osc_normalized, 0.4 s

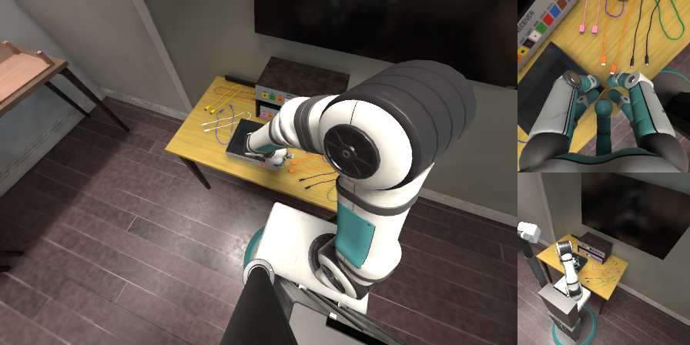R 402 257 963, 47 -32 -82, -85 10 -52, 23, tips 0 -22 147, 22 -7 147, 9 13 147, 12 -17 93, -16 -5 147. Base. Camera -3 211 1637, 39 16 -91, 37 -93 0

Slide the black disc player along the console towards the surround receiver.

[-0.199, 0.453, -0.368, -0.130, -0.102, 0.529, 0.70, 0.000, 0.000, 0.000, 0.000, 0.000, 0.000, 0.000, 0.000, 0.000, 0.000, 0.000, 0.000, 0.000, 0.000, 0.000, 0.000, 0.000, 0.000]
